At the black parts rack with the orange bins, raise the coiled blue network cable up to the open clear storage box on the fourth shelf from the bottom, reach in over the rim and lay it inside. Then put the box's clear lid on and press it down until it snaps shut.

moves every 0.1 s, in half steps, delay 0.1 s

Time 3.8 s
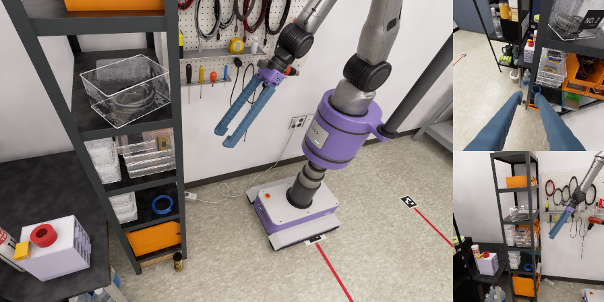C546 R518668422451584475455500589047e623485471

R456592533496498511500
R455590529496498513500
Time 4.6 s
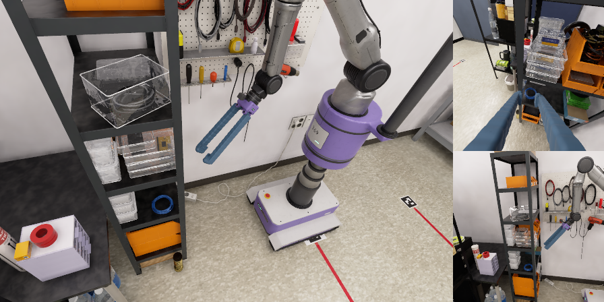C546 R499706433441573466451501587047e573518471

R455580511493498514500
R454580505493498514500
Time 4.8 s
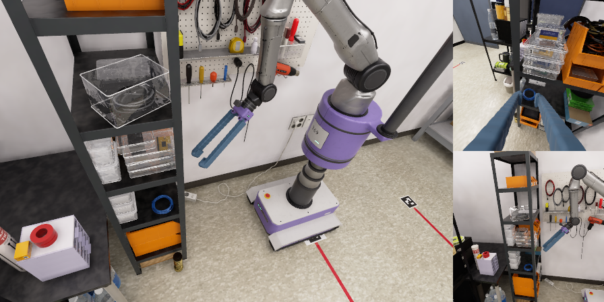C546 R494715434438570464450501586047e562530473

R452580503493498514500
R451580499493498514500
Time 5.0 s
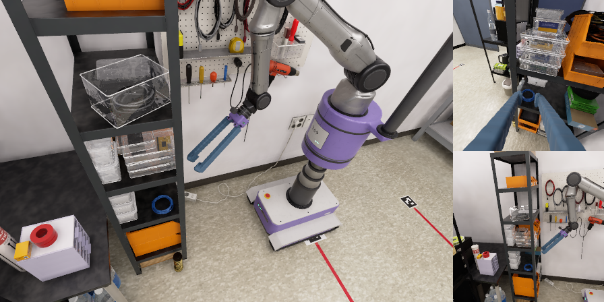C546 R489724435436566461449501586047e552543475

R450582494493498516500
R447582488491498516500
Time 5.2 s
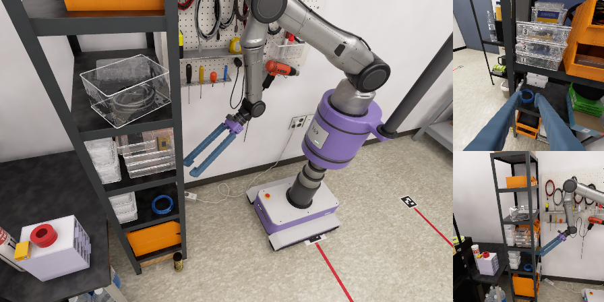C546 R483733435433562459448501585047e544556477

R446582482491500516500
R447574482493500514500
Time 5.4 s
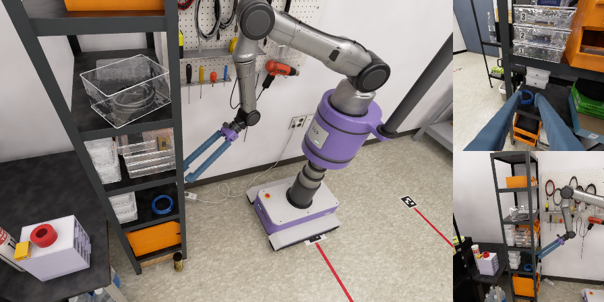C546 R477742433431557456447501585047e538571478

R460556481494500511500
R473538487496500509500
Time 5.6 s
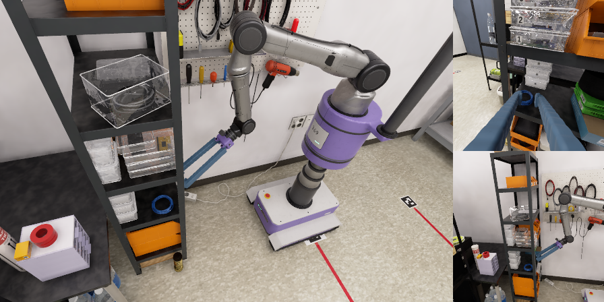C546 R471751431428553455447501585047e534585478

R487516494
R496502499
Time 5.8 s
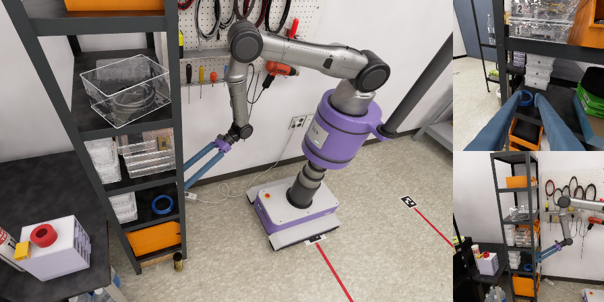C546 R469754430427550454447500585047e532593477

hold
hold
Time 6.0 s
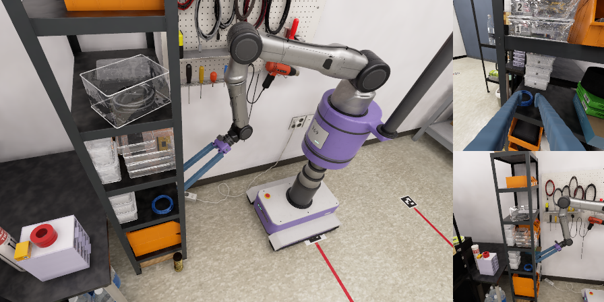C546 R469754430427550454447500585047e532594477

hold
hold
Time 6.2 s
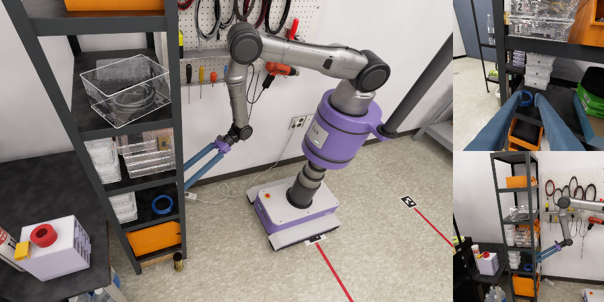C546 R469754430427550454447500585047e532594477

R502494500
R502492500
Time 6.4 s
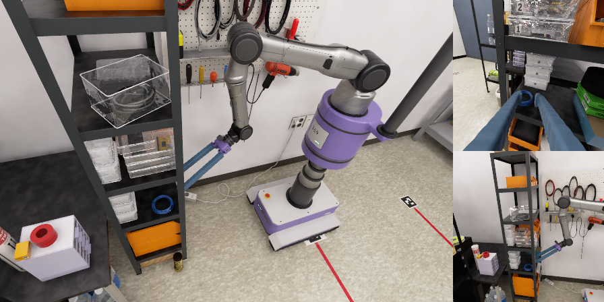C546 R469754430427550454447500585047e532594477

hold
hold
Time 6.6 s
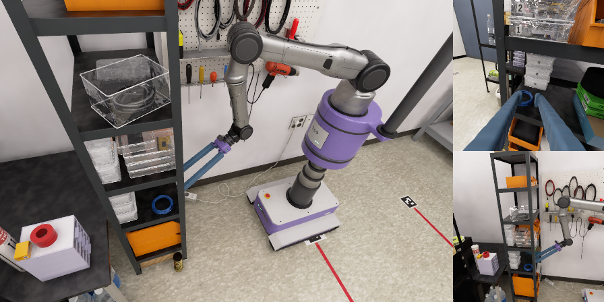C546 R469754430427550454447500585047e532593477

hold
R480508494
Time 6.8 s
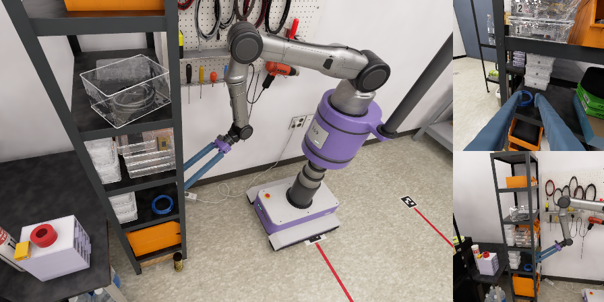C546 R469754430427550454447500585047e532593477

R457520486
R440530477500502500500
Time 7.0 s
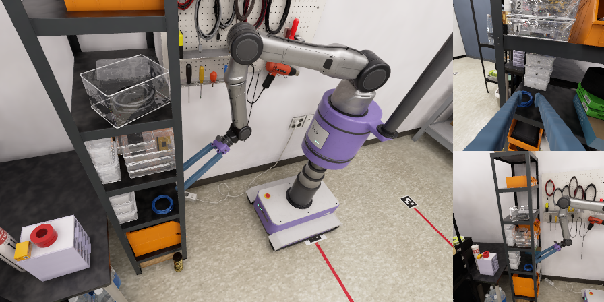C546 R466755429427550454447500585047e532594477

R436534474
R442532475
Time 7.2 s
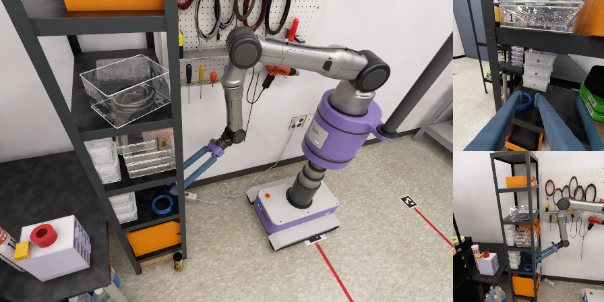C546 R460758427427550454447500585047e532597475

R451530479
R459528479
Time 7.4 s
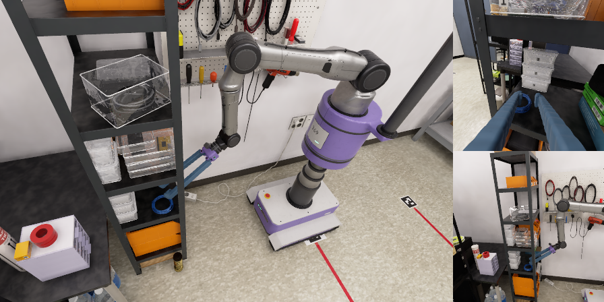C546 R452763423426550454447500585047e532601473

R465526478
R474524483
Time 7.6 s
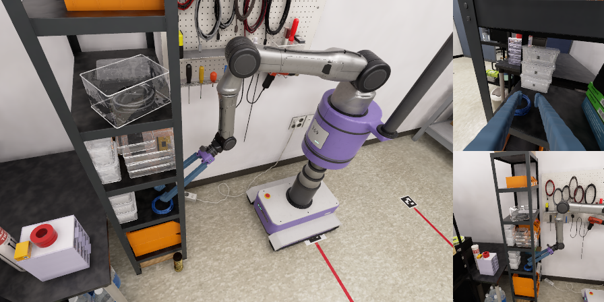C546 R448767421426550454447500585047e532605471

R483518487
R488514492
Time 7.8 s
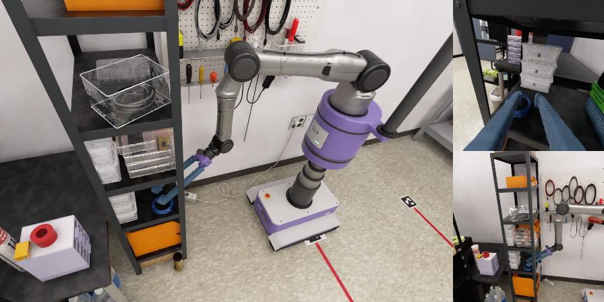C546 R445769419426550454447500585047e532608469

R491514494
R493508497
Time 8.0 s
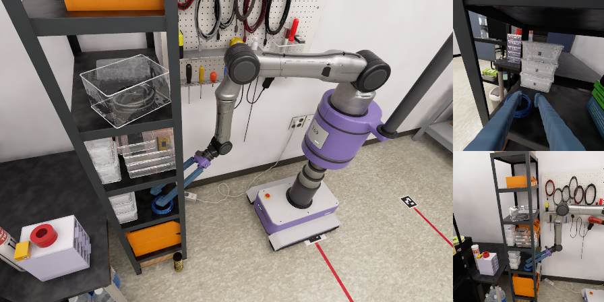C546 R444772418426550454447500585047e532610469

hold
hold
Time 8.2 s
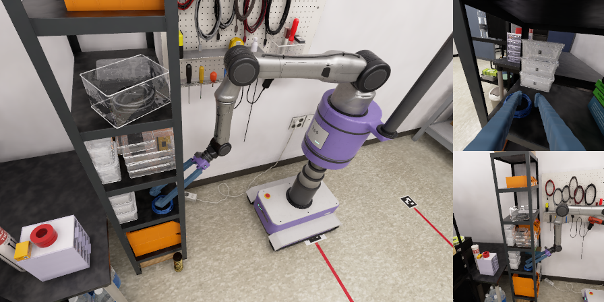C546 R443773418426550454448500585047e532612468

hold
R502496500500500500460
R502496500500500500460
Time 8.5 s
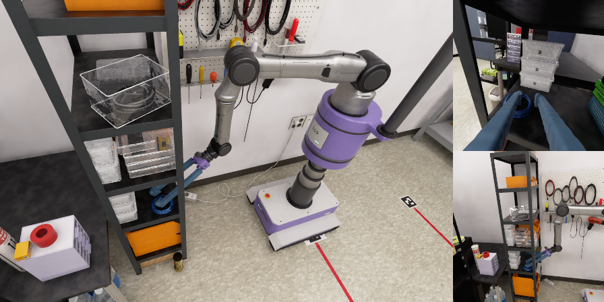C546 R443773418426550455448500585047e532612468

R500496500500500500460
R500496502500500500477
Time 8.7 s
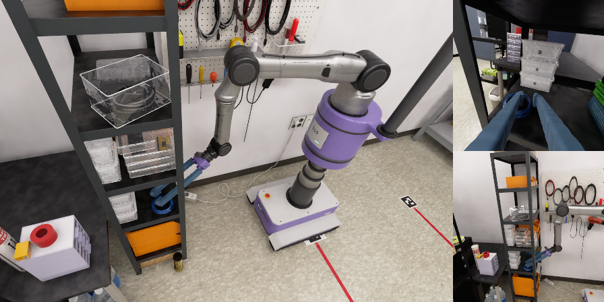C546 R443772418426550454448500585023e532612468

hold
hold
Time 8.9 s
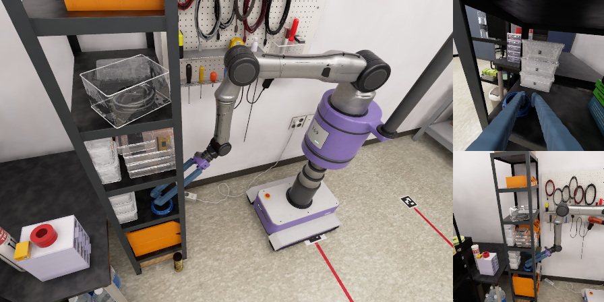C546 R443772418426550454447500585021e532612468

R511482516
R525466532
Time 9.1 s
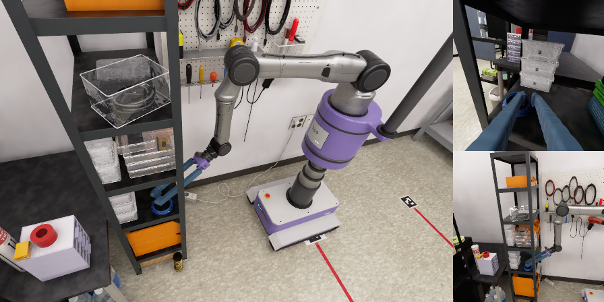C546 R443772418426550454447500585021e532612468

R536454548
R544450557500500500500
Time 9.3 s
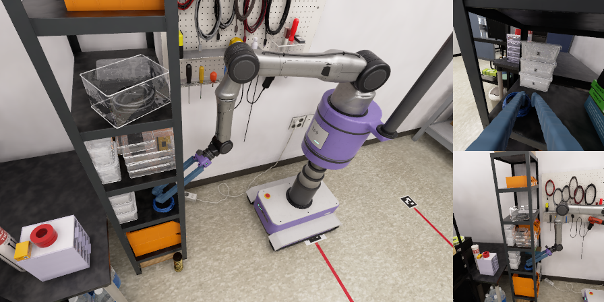C546 R446769421426550455448500585021e531608470

R549442564
R556436566
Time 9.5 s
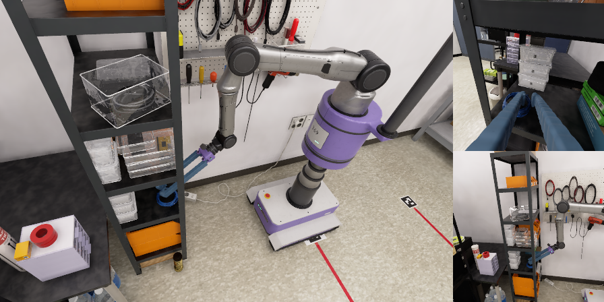C546 R450764427426550455448500586021e531603475

R557430564494498499500
R556422556491498498500
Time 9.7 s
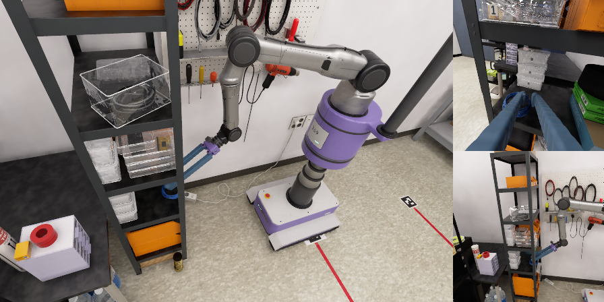C546 R456758435426550456449499586021e531596481

R554416548491498498500
R555412540491498498500
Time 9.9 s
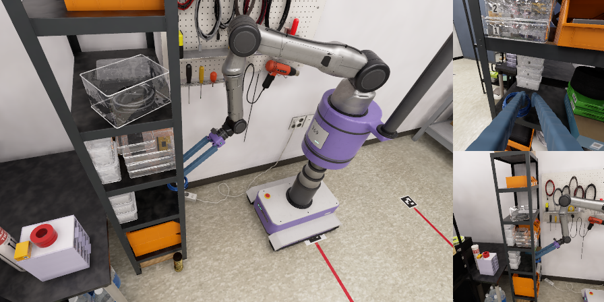C546 R462750441426550455449502586021e532589489

R552406535491498498500
R549404531491498498500
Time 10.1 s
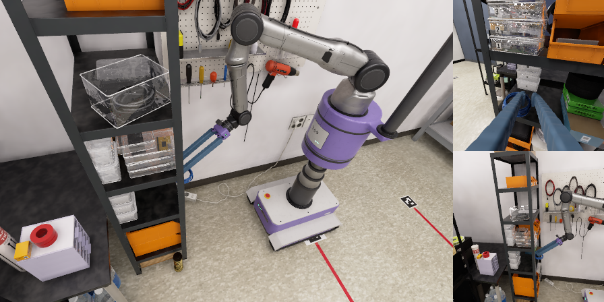C546 R468741446427549453449505586021e534581495

R546400528
R543398524494498499500
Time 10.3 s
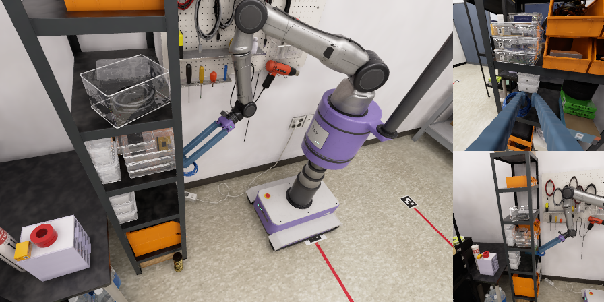C546 R473731449427549452449507586021e537572501

R538396519492498500500
R536392515492498502500
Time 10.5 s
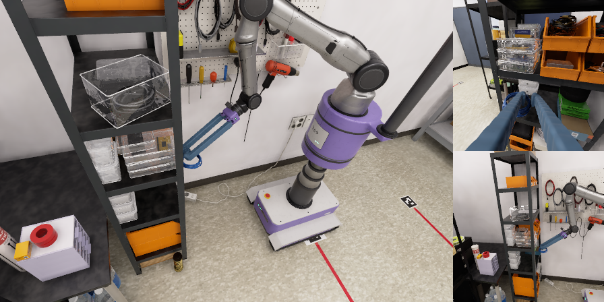C546 R478721452427549452449509585021e542562505

R531390512492498502500
R526390509492498502500
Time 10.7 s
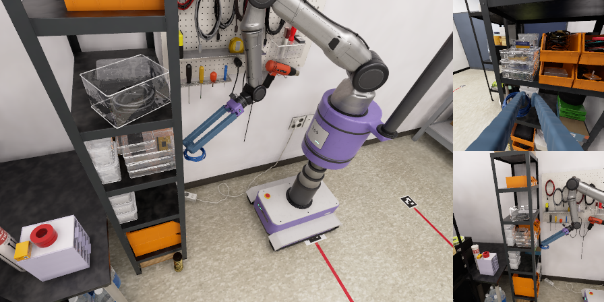C546 R482709454427547450449511585021e547552508

R522390506492498502500
R519388504493498504500
